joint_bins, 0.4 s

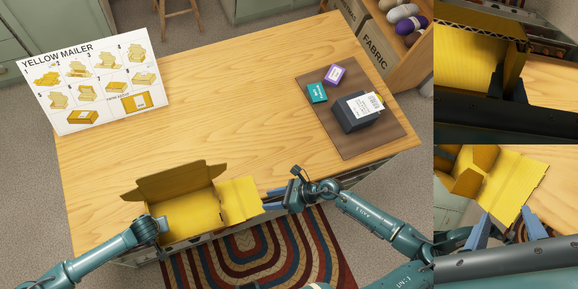R joints 13 79 -38 109 -56 44 -43, 392 -266 52, 24 74 -62, 69 -59 -43, 51. L joints 74 36 -94 110 -118 80 -104, 430 118 23, 18 1 -98, 1 100 1, 9. Torso joints 444. Base. Camera 204 -23 1139, 36 -12 -92, -32 -95 0

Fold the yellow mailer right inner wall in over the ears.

131 150 112 148 91 103 254 117 128 128 128 128 128 128 128 0 128 128 128 128
